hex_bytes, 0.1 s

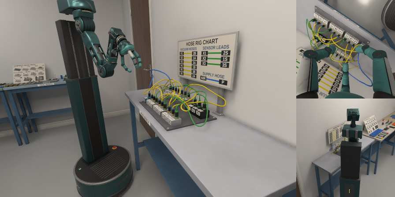R -80 85 905, 39 92 -9, -26 20 94, 60, tips 0 -39 153, 33 19 152, -33 19 153. Base. Camera 1230, -2 30 95, 100 6 0

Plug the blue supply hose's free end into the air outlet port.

8047FA806800800800974800800800800800800800800800800800800
